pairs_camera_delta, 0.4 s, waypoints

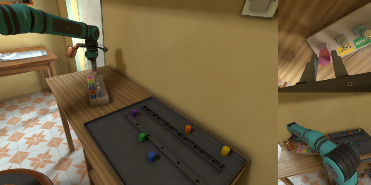R -295 -160 1032, -4 86 51, 5 51 -86, 30. Camera 1278, 5 -86 -51

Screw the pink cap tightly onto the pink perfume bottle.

position x=+0 y=+0 z=+0 rotation rx=+2.1 ry=-40.1 rz=-23.7
